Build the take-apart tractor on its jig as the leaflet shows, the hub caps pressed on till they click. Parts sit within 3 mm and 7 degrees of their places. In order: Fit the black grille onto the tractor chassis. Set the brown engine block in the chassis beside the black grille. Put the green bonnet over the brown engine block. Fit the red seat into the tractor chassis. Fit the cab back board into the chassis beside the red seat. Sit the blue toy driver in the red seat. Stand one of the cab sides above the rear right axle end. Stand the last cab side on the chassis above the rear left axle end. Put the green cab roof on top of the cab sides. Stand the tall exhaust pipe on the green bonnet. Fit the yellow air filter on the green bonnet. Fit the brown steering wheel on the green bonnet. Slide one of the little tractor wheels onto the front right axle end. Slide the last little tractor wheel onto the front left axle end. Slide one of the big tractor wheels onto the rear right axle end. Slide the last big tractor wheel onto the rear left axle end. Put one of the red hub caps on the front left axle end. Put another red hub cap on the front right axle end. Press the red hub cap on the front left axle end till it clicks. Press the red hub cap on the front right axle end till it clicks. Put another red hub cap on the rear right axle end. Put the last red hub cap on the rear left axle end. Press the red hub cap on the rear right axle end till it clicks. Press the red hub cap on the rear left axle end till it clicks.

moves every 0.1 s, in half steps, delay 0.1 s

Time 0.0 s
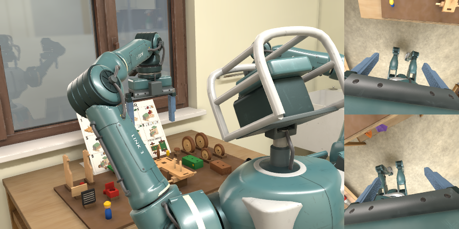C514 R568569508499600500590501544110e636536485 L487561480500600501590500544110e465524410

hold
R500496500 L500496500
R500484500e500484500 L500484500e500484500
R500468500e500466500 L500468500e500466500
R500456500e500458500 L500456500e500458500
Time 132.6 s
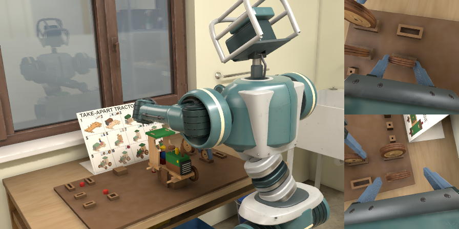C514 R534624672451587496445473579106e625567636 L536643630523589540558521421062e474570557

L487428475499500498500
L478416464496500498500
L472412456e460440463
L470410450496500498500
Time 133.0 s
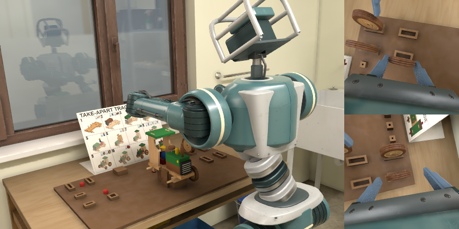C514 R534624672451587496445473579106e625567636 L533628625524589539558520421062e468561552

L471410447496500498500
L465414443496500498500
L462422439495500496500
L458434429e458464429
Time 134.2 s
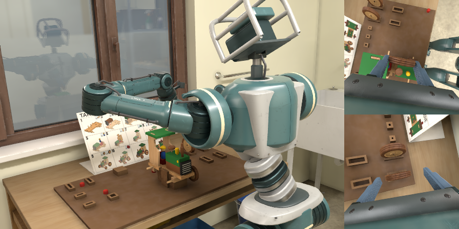C514 R534624672451587496445473579106e625567636 L505592577529590533559511420062e443547499

L447534412
L452554421495500496500
L459572431495500496500
L469586448493500498500
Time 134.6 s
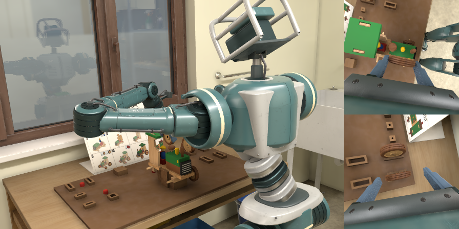C514 R534624672451587496445473579106e625567636 L494600558531590530559507420062e444556474

L477596462
L484604475496500498500
L491606484496500498500
L497596492496500498500e494512515
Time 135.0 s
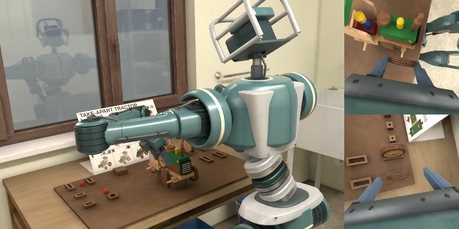C514 R534624672451587496445473579106e625567636 L489620549533590527559503419062e447563463

L500582497497500500500
L497560500
L500536500
L500516500
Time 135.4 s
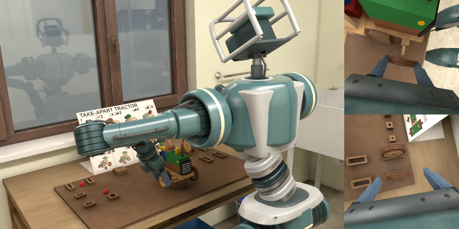C514 R534624672451587496445473579106e625567636 L488638548534591525559500419062e446566466

L500504500
hold
hold
L501500502499500498500
L505500504
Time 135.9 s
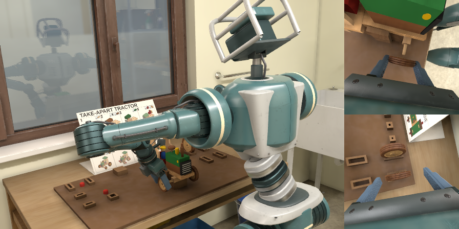C514 R534624672451587496445473579106e625567636 L488640548534591525559500419062e446566467

L509500506
L509500506
L509500506
L509500506
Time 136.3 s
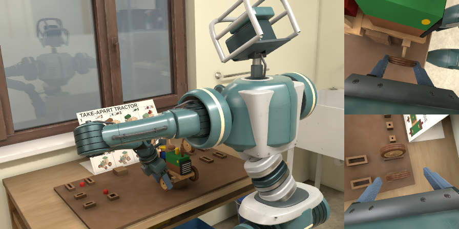C514 R534624672451587496445473579106e625567636 L490641549534591525559500419062e445567469

L508500507
L508500507
L508500507
L509498506
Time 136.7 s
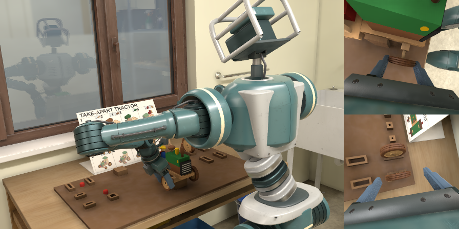C514 R534624672451587496445473579106e625567636 L492641550534591525559500419062e445567471

L509498506
L508500507
L508500507
L506500505
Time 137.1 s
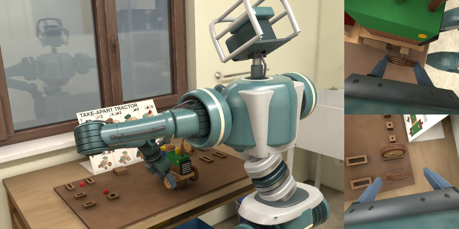C514 R534624672451587496445473579106e625567636 L493641552534591525559500419062e444567473

L506500505
L506500505
L505500504
hold
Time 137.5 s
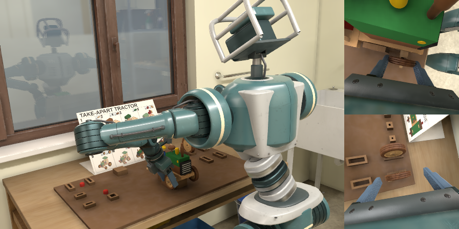C514 R534624672451587496445473579106e625567636 L495641553534591525559500419062e444568475

hold
R500516500
R500534500
R500544500
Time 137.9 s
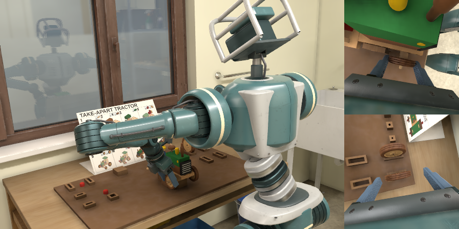C514 R534626672451587496445473579106e625567636 L495641553534591525559500419062e443568476

R500546500
R500546500
R500544500
R501536502
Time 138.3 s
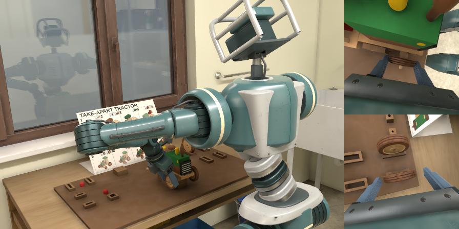C514 R534635672451587496445473579106e624572636 L495641553534591525559500419062e443568476

R500526500
R500516500
hold
R500502500
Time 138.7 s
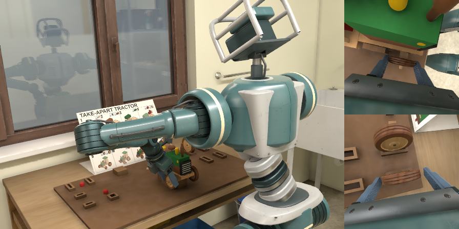C514 R534642672451587496445473579106e623575636 L495641553534591525559500419062e443568476

R500500500500500500472 L500500500500500500514
hold
R500500500
hold
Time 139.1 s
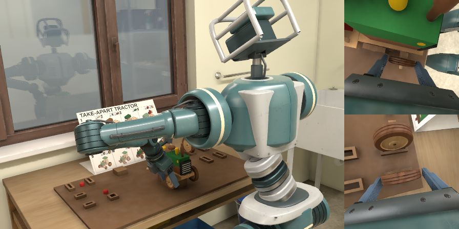C514 R534642672451587496445473579095e623575636 L495641553534591525559500419074e443568476

hold
hold
R500498500 L499496498
R500484500 L494482495
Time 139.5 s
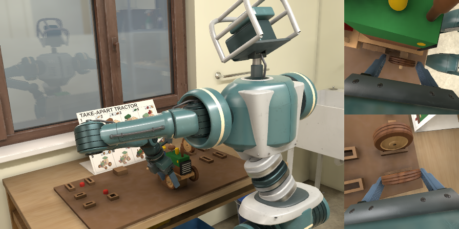C514 R534642672451587496445473579088e623575636 L495641553534591525559500419076e443568476

R502466499 L483466490498498501500
R503454490 L460458487494492505500
R505456476e518474501 L440458487490486507500
R514476445496500498500e530478497 L426462488486478511500
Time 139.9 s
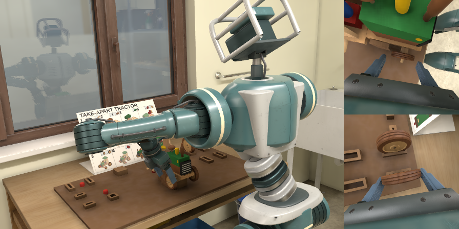C514 R535636671451587496445473579088e624573636 L491634551532592524561499421076e445565471

R520496413492500496500e540484493 L420466490482474516500
R520506396491500494500 L421466491480472517500
R511508394491498494500 L424464492480472517500
R497506395491498494500 L423462490482472516500e500482507
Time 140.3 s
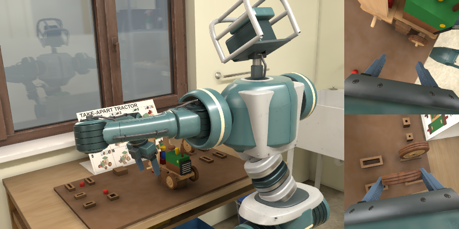C514 R538633655453588493445477580088e633569635 L474626549519597517575497434076e446563467

R484506395491500494500 L423462490482472516500e499480508
R469504401492500493500 L431468491481474514500
R456504408492498493500 L440476493484478512500
R441502414492498496500 L454486495490484510500
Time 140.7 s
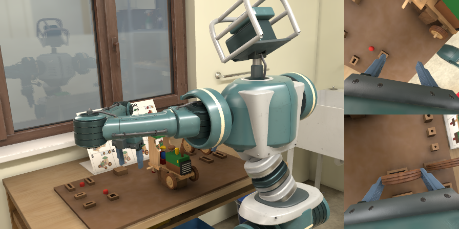C514 R535635632457589487444485581088e631568635 L458618546506600506587498451076e445559469

R433504423492500496500e420502512 L469496495493490508500
R424506432491500494500e404500509 L486498498
R419508441491500494500
R423508450492500496500
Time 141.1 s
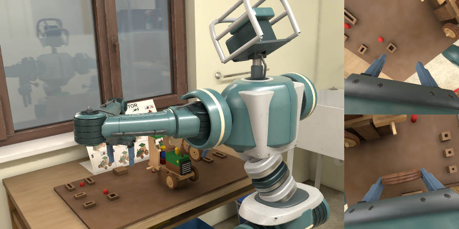C514 R520636615461590481443493582088e613569637 L451616545500600500591500459076e445559470

R430508460495500496500
R449506475496500498500
R468502484 L500502500
R487500492
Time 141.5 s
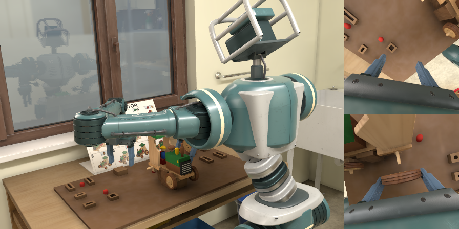C514 R505637605464590476442499582088e596572636 L451616545500600500591500459076e445559470

R496500498
hold
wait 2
R498500497
R494500495
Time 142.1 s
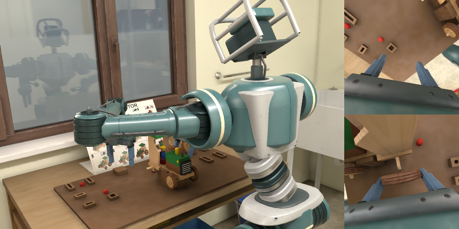C514 R503638604463590476442499582088e595573635 L451616545500600500591500459076e445559470

R492500493
R492500493
R492500493
R491500494
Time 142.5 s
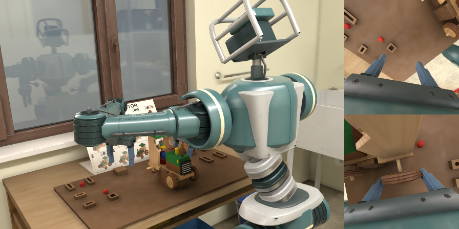C514 R502638603463590476442499582088e593573635 L451616545500600500591500459076e445559470

R492500496
R494500495
R492500493
R491500494
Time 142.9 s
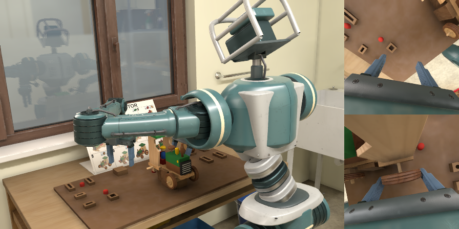C514 R500638602463590476442499582088e591573634 L451616545500600500591500459076e445559470

R491500494
R492500493
R492500493
R492500493
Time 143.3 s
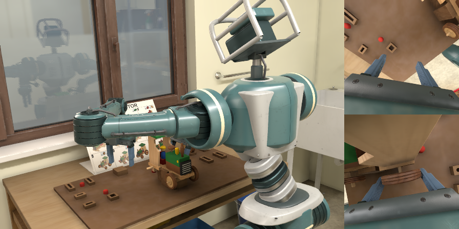C514 R498638600463590476442499582088e589573633 L451616545500600500591500459076e445559470

R491500494
R492500496e488492497
R495500496e490494497
R495500496
